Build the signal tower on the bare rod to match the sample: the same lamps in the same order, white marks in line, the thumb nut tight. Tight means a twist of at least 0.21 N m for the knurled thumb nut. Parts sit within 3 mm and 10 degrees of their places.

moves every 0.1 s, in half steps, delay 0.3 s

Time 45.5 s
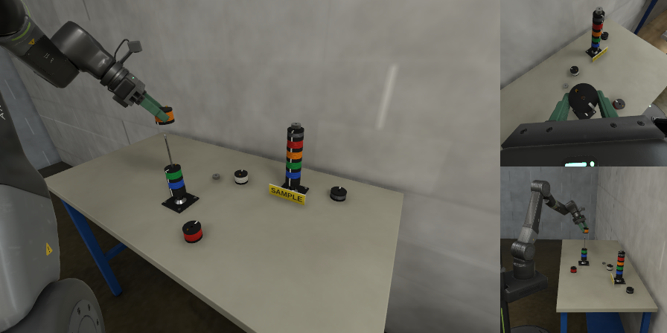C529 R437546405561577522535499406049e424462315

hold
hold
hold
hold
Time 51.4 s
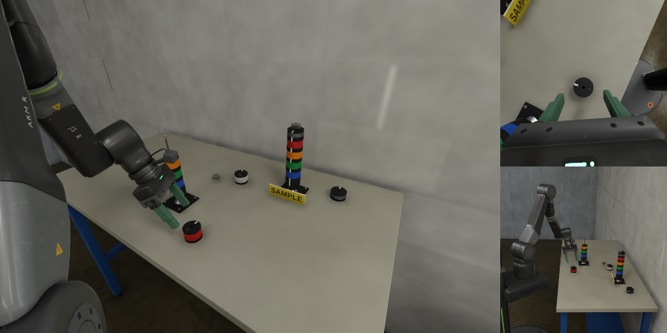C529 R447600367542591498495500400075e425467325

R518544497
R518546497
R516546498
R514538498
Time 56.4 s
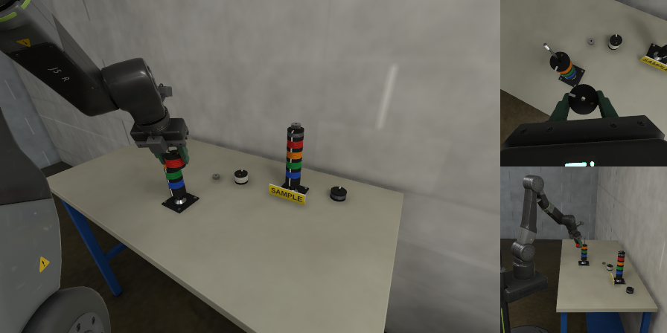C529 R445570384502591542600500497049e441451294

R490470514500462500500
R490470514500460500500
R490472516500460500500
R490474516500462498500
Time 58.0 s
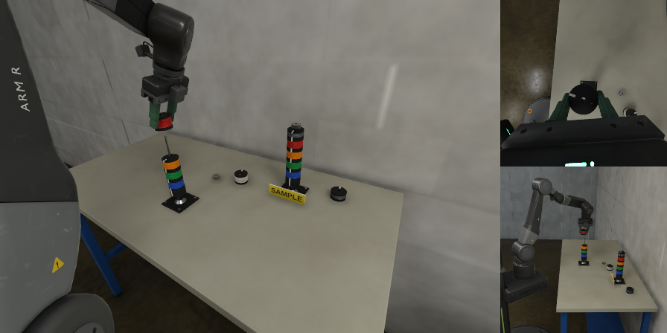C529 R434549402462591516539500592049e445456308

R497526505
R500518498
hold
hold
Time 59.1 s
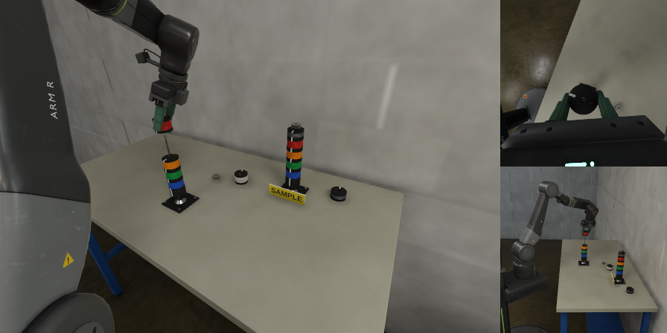C529 R432553407458591507516500599049e445460318

R502510498
R502520498
R500520498
R500520500
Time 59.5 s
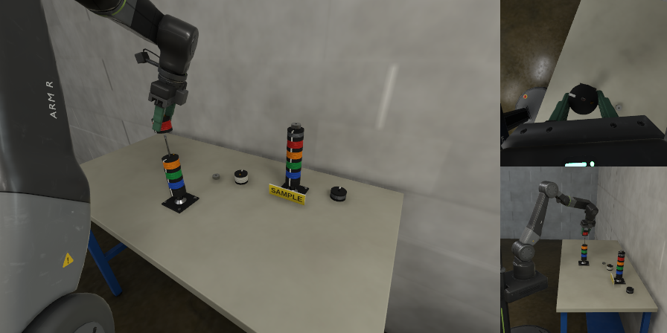C529 R431553407458591507516500599049e444460318

R500530498
R500544498
R500554498
R500556498
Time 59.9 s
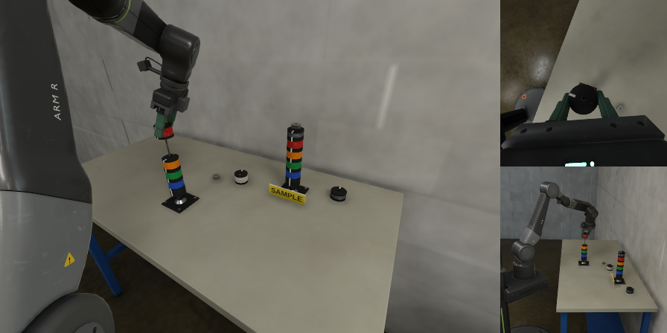C529 R431558407458591507516500599049e444461320

R500544498
R500528498
R502520498
R500516498
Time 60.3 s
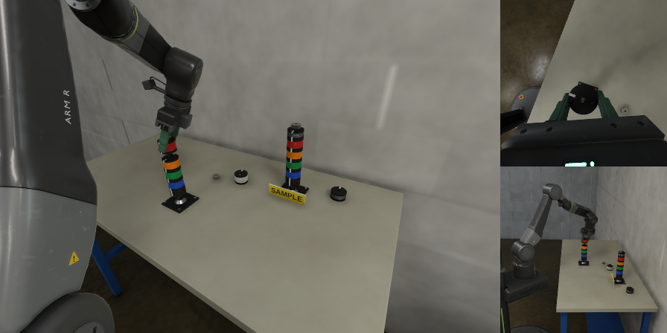C529 R431570407458591506516500599049e444464325

R500508498
hold
hold
R500502498500498500526
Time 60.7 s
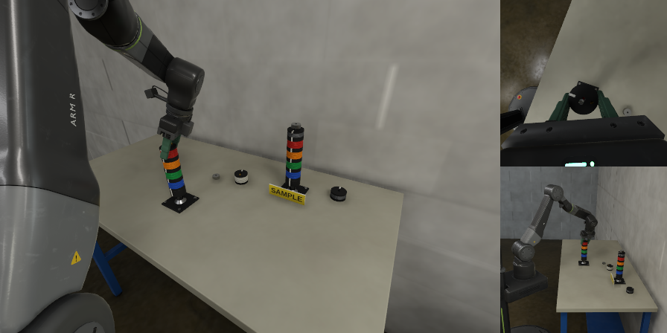C529 R431574407458591507516500599049e444466328

hold
hold
hold
hold
R499498496
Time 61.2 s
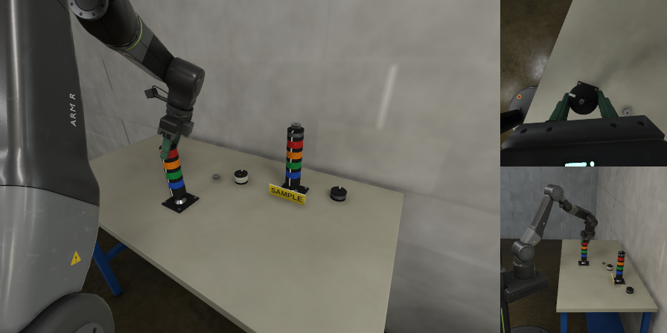C529 R431574407458591507515500599049e444466328

hold
hold
hold
R508484497
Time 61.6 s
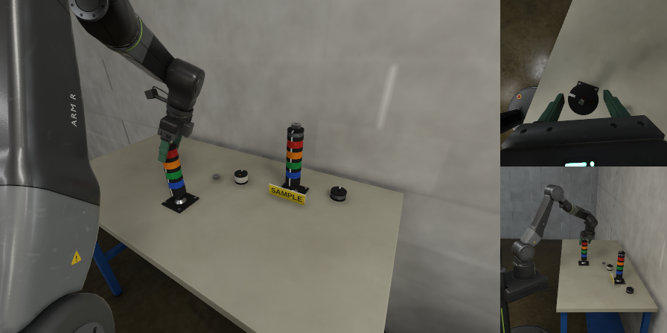C529 R431575407458591506515500599075e444466328

R518466495500502500500
R533450491500504500500
R549446487500508500500
R572468480500520500500
R591496473500530500500
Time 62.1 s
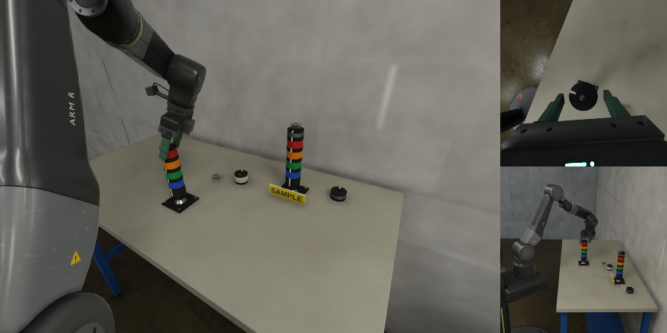C529 R432573407458591507515500599075e445465326

R601512469500536500500
R602518467500538500500
R602520467500538500500
R603522469500538498500
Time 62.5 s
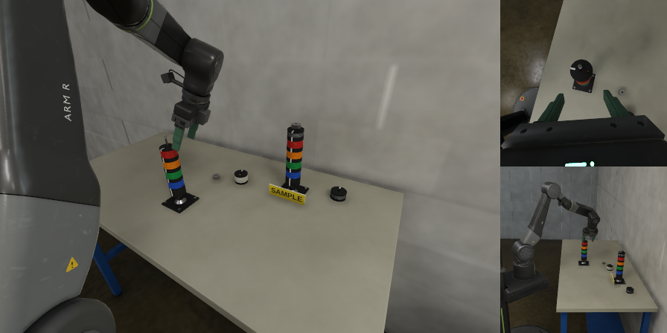C529 R448565403460591513530500596075e451461319

R603524473500538498500
R604524477500538498500
R604526481500538498500
R603528487500538500500
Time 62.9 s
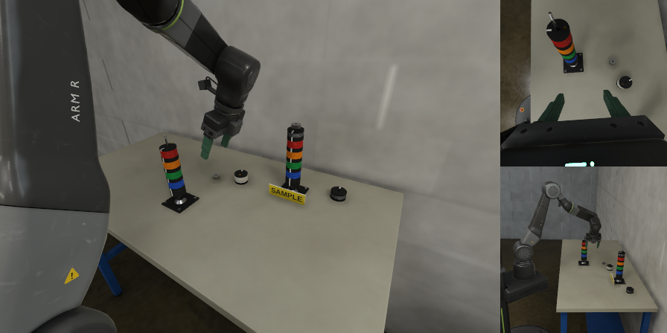C529 R471570396465590524556500583075e459460315

R602530493500538500500
R601534498500540498500
R601534502500540498500
R602536507500538498500
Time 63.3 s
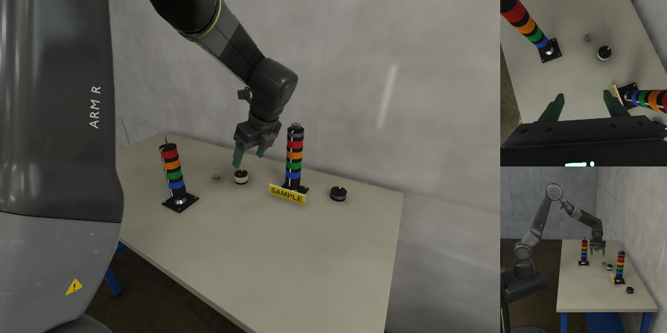C529 R494576392473590533577500563075e468461316

R601538512500538498500
R599540516500538498500
R600540520502538498500
R600542522502538498500
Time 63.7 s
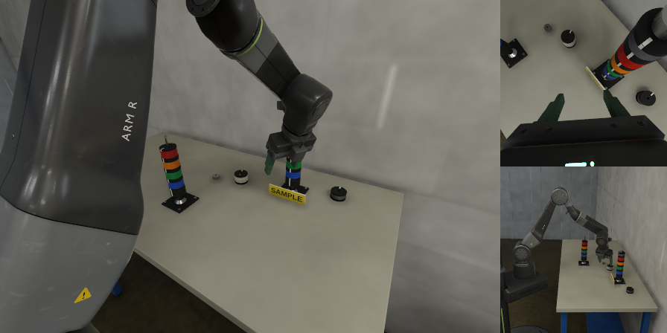C529 R517584393484591539593500538075e479467320

R598542522500538500500
R596540522500538500500
R585534518502534498500
R571528514502528498500
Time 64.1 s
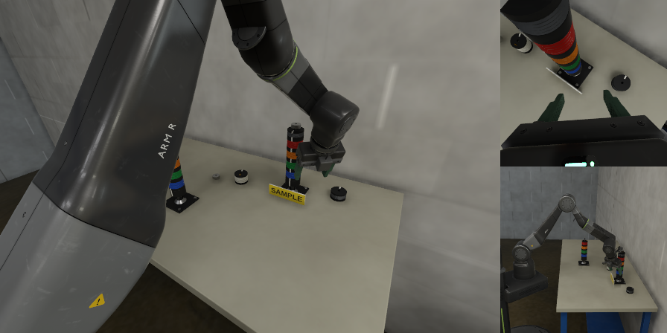C529 R540593397496591542600500510075e490477327

R550520511500520498500
R533512507500514498500
R515504504
hold
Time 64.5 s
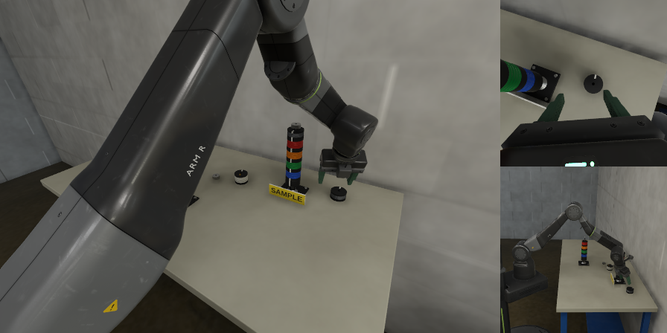C529 R557601401505591542599500487075e499487333

hold
hold
hold
R500498498
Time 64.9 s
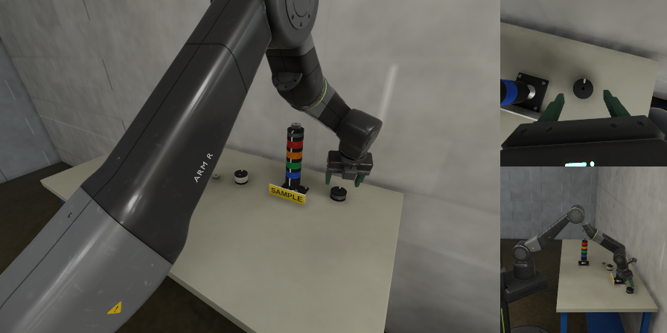C529 R564603403509591541598500478075e501491335

R500502500
R500512502
R499522506
R499534510
R502540512
R502540514
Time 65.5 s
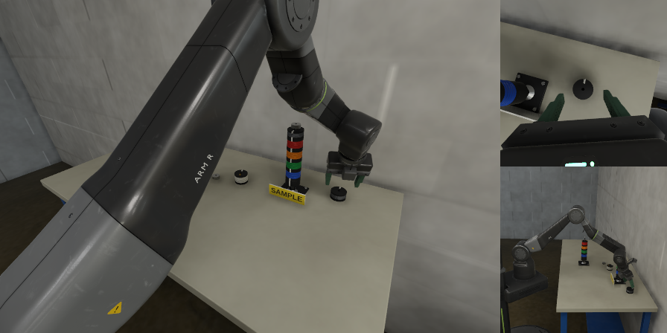C529 R564604403510591541598500478075e502492335

R502536512
R499528508
R499516504
hold
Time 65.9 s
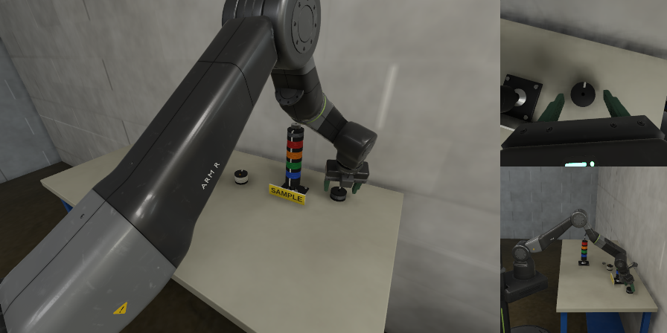C529 R565613406509591541598500478075e504498339

hold
R500496498500502500460
R500498498500500500460
R498498498500500500460
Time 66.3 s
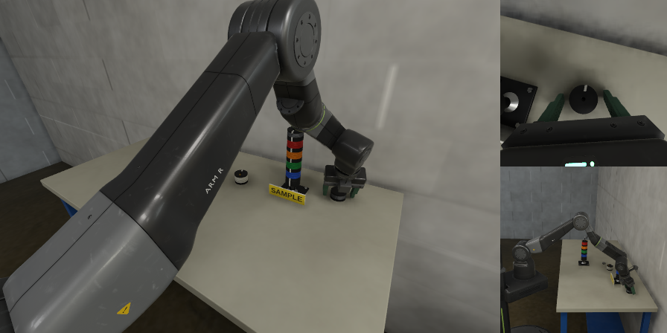C529 R565618408509591541598500478075e505501341

R498498498500500500460
R498498498502500500460
R500498498502500500490
R499498496500500500490
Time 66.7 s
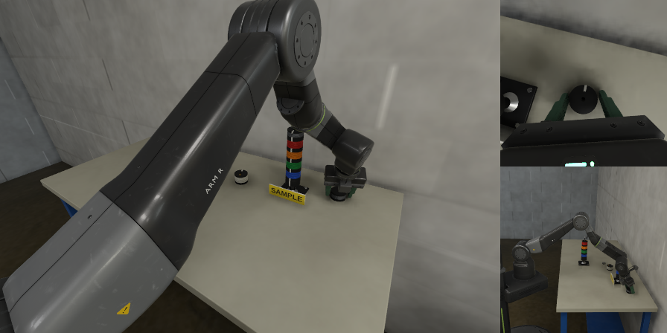C529 R565618408509591541598500478058e505501341

R500498498500500500490
hold
hold
hold
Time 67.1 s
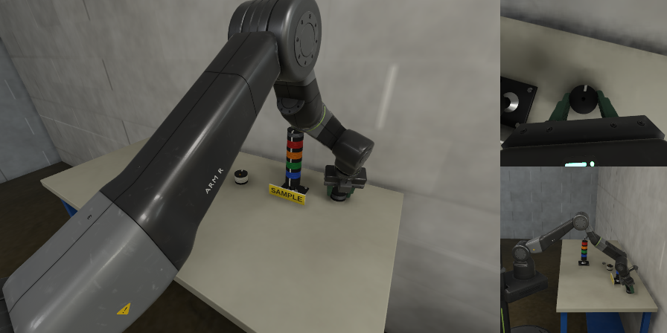C529 R565618408509591541598500478049e505501341

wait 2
R498480498
R495464497500498500500
R486448486500490500500
R476442475500480500500
R467442466500470500500
R458450460500464500500
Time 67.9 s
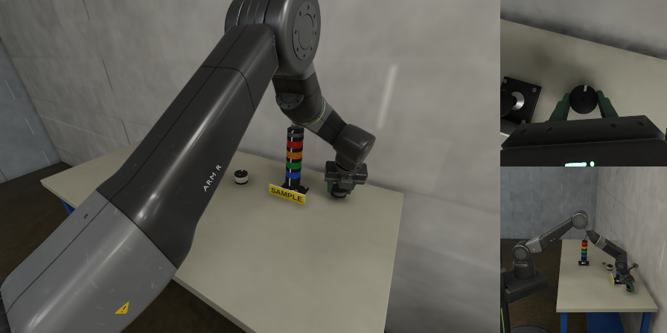C529 R564613408509591541598500480049e504499340

R456452458500464500500
R456452458500464500500
R457452456498462500500
R457452456498462502500
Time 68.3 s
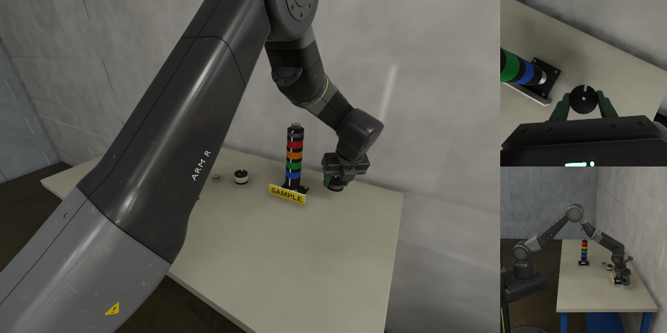C529 R557601400500591543600499502049e501488333

R455452456500462502500
R456454458500462500500
R454454460500462500500
R452456464500462500500
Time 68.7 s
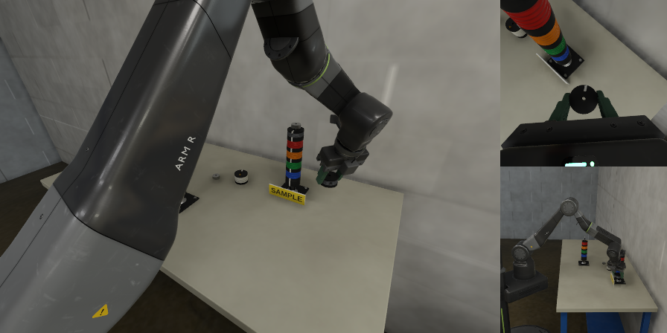C529 R548591391488591540595500530049e497479325

R453458468500462500500
R450462473498464500500
R448464479498464500500
R447464481500462500500
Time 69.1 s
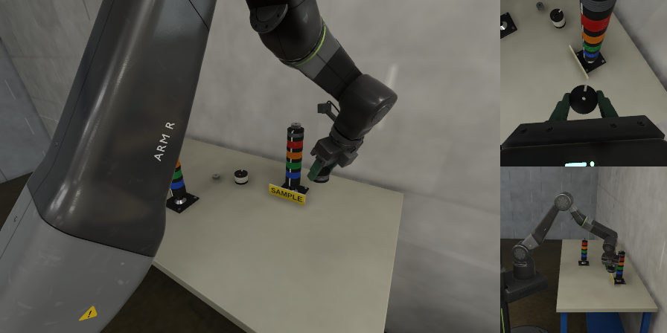C529 R537582383477591536583499556049e492472318

R445466486500462502500
R444468490500464502500
R443472494500464500500
R441472496500462500500
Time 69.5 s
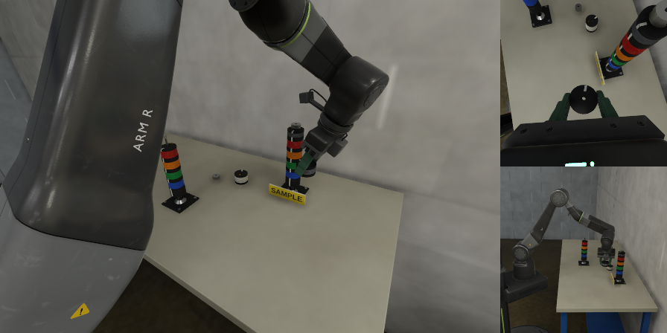C529 R526574378468591527564499577049e486467315

R439474501500462500500
R440476505500464500500
R438476507500464500500
R435478511500462500500
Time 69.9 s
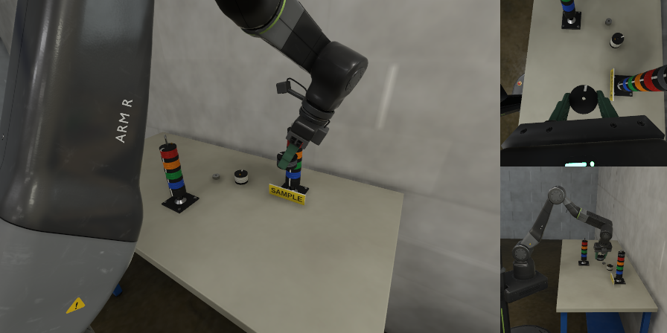C529 R514568377461591517539499592049e480464314

R434480516500462500500
R434482520500464502500
R434484520500464502500
R434484520500462500500
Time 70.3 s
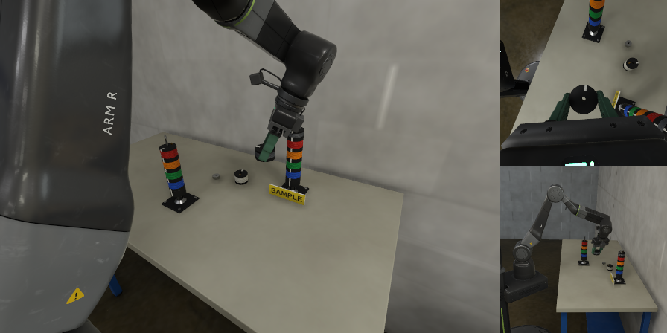C529 R500563380459591505512500599049e473462315

R432482522500462500500
R432484522500464500500
R434484522500464500500
R434484520500464500500
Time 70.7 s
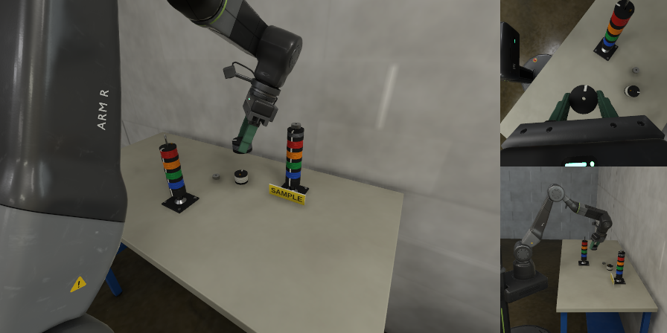C529 R486560385459591493483500599049e467463318

R434484520500464502500
R436482521500464502500
R437482523500462500500
R434484522500462500500
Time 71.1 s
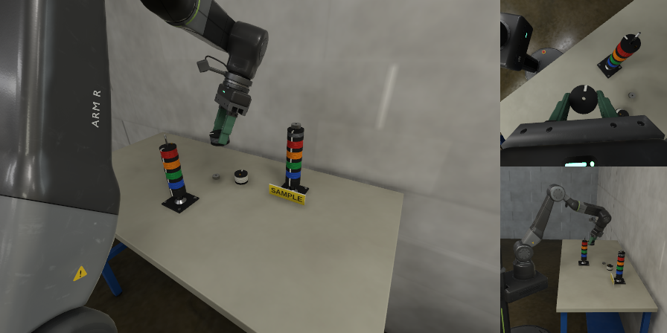C529 R473557389462591483460500591049e460464322

R434484522500464500500
R438484521500464500500
R438484521500464502500
R437484523500464502500
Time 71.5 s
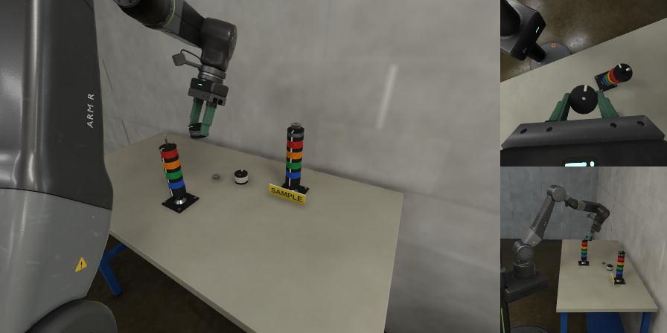C529 R457553395469591471433500574049e453466327

R437484523500464500500
R439486523500464500500
R444492520500466500500
R452504517500472500500
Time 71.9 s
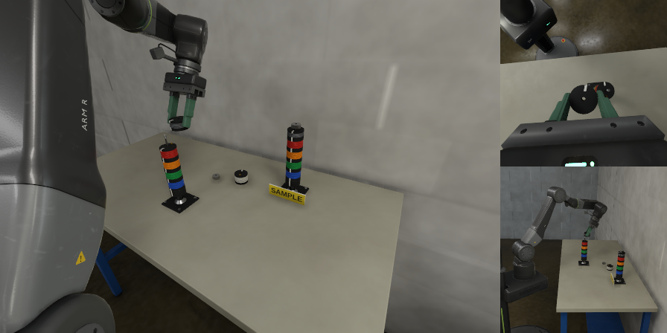C529 R444550401478591464415500552049e445469333

R471520508500484500500
R490528501502494502500
R500518498
R502506498500500500500
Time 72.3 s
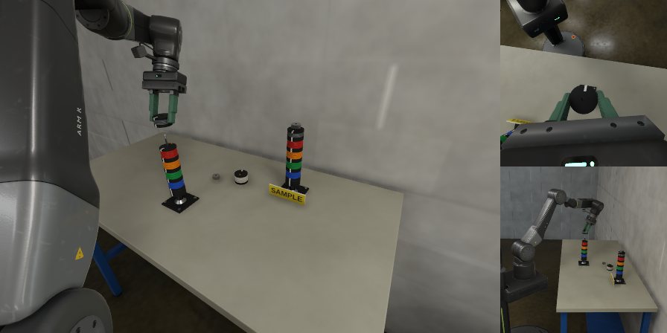C529 R432550405487590459405500531049e437474338

hold
hold
R500508498
R500516498
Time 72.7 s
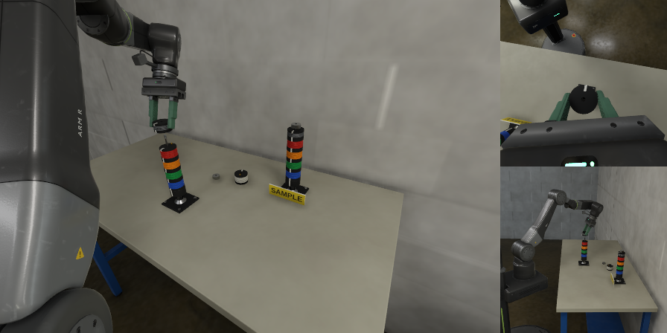C529 R432554405487591460404500530049e436475339

R500520498
R500518498
R500524498
R500532498
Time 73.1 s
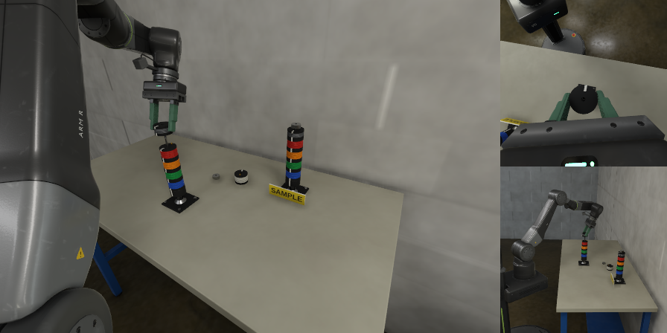C529 R432556405487591459404500530049e436476340

R502530498
R502522498
R500518498
R500516498
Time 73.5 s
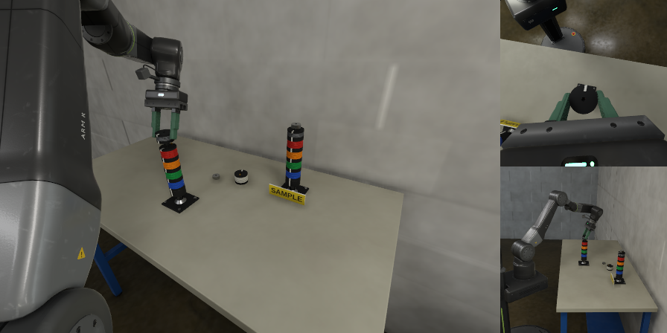C529 R432562405487591459404500530049e436477341

R500508498
hold
hold
R500500498500500500525
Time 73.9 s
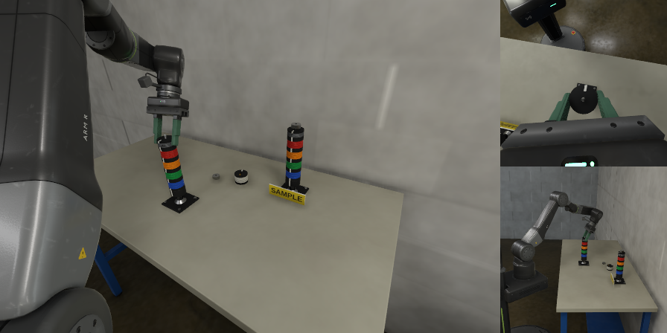C529 R432566405487591460404500530049e436478343

hold
hold
hold
hold
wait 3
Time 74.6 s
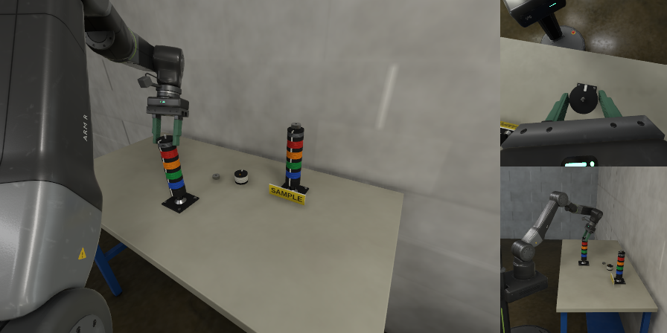C529 R432566405488591460404500530057e436478343

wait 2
R503484504
R506470513500500500478
R514460526504500499500
R522464539506498499500
R531508548512498496500
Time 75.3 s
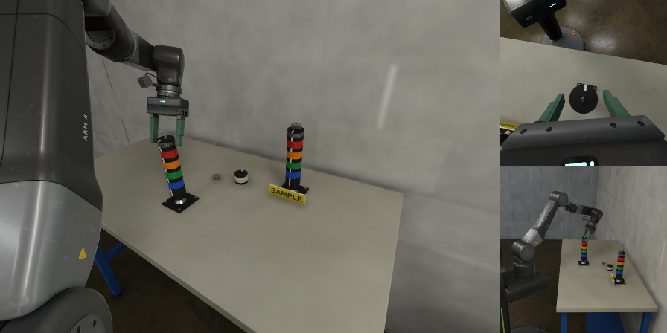C529 R432565406487591459404500530074e436478343

R540560551517498493500
R542584551521496493500
R541590549521496495500
R541590549521496495500
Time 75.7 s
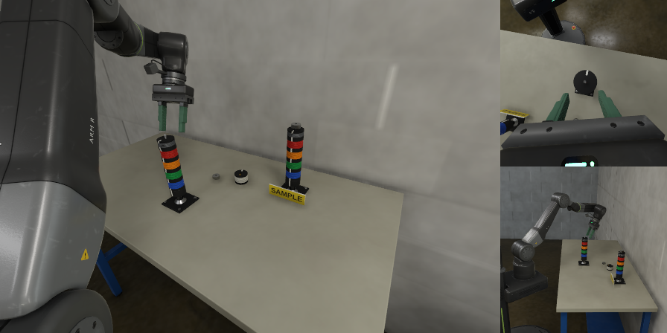C529 R436561414489593464404500529052e437481346

R542590551521496493500
R541590549523496493500
R541588547523496495500
R539578543520496495500
